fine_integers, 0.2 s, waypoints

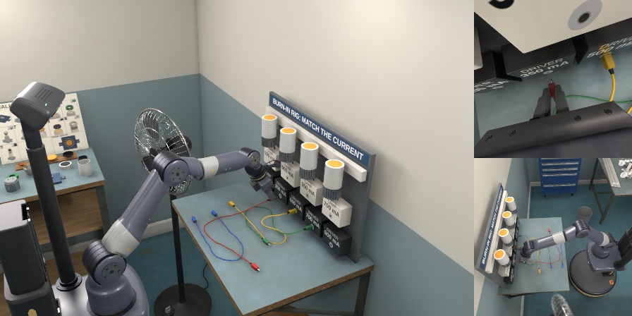R 745 120 932, 45 -1 -89, -1 -100 1, 12. Base. Camera -15 -1159 1901, 38 80 -47, 90 -43 -1
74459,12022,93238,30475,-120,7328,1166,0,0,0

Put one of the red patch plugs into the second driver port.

74537,12044,93377,30697,-120,6424,0,8,2,0
